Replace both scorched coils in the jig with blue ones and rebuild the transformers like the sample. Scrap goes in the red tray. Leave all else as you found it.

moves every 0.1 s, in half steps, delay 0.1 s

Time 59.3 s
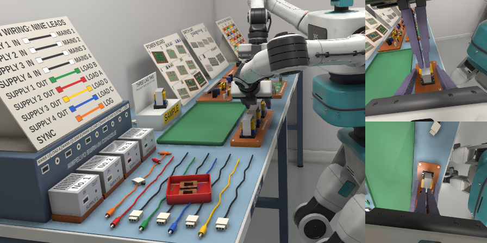C517 R557592617492597476595500468004e579513706 L558603620526558577595500468062e555540499

R509436528500500500540e541486525 L483444450480500506500
R512430538500500500540 L479434441475500506500
R515436542500500500540 L480430437474500508500
R511454532500500500540 L480432437474500508500
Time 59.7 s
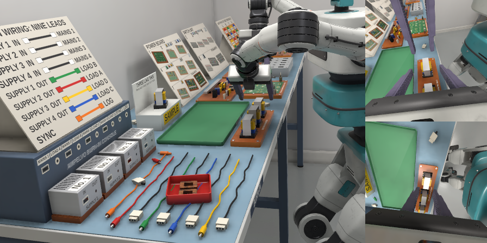C517 R559579623492597475595500468048e587512711 L554591610523569568595500468100e561525495

R506472520501500498530 L481438442477500507500
R502488508 L485456458484502504500
R501496503 L490474473489502503500
L496488488
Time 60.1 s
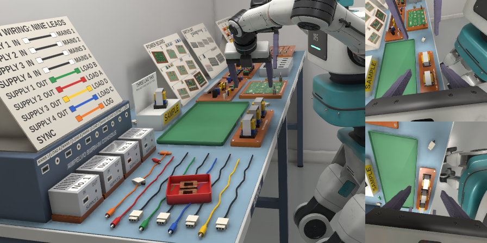C517 R560572628492597475595500468100e592513715 L551578598519580556595500468100e568514492

hold
hold
hold
L500500500
